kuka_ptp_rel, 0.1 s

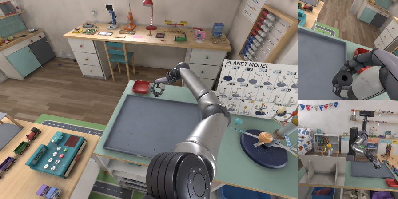R joints 132 114 62 67 -72 -74 -30, 305 -593 905, 6 37 -93, 98 -18 -1, 23, tips 13 21 104, 20 56 105, 5 57 105, -8 34 49. Torso joints 756. Base. Head -62 46. Camera 80 -82 1431, 33 -61 -72, -88 -47 -1

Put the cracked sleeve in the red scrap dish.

PTP_REL {A1 -0.40, A2 -1.28, A3 -1.42, A4 0.96, A5 -3.80, A6 5.33, A7 9.83}
GRIP(7.6)
SET_thumb({thumb_x 0.0, thumb_y 1.1, thumb_z -1.0})
SET_index({index_x 0.0, index_y -1.0, index_z -1.0})
SET_middle({middle_x -0.1, middle_y -1.0, middle_z -1.0})
